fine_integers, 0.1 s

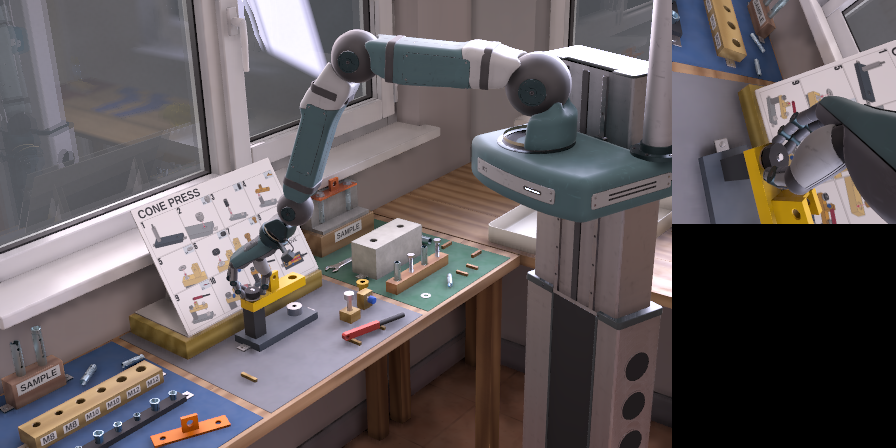R 444 -470 130, -12 -16 -98, 81 -59 0, 26, tips 14 25 124, 24 67 125, 6 67 125. Base. Camera 1152 1265 1070, -43 -81 -39, -87 49 -5
44443,-47000,13026,27090,13729,-2720,2638,1412,2546,12409,2418,6665,12541,613,6703,12482,0,0,0

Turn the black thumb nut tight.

44421,-47053,12975,28383,12263,-1518,1138,1769,5267,11497,2215,5387,12185,555,5253,11985,-7,0,-6
